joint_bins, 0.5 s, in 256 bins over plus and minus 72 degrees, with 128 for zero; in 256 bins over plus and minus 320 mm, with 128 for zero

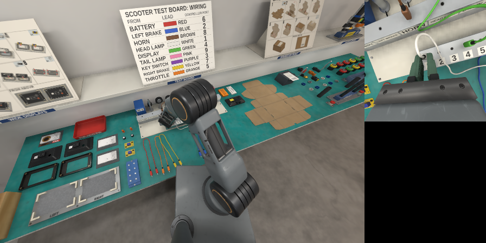R joints -37 40 114 -114 16 135, 494 269 885, 57 12 -81, 21 -98 1, 12. Torso joints 543. Base. Head 0 55. Camera 12 167 1559, 57 0 -82, 0 -100 0

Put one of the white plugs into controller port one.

128 134 126 114 130 142 1 128 128 128 128 128 128
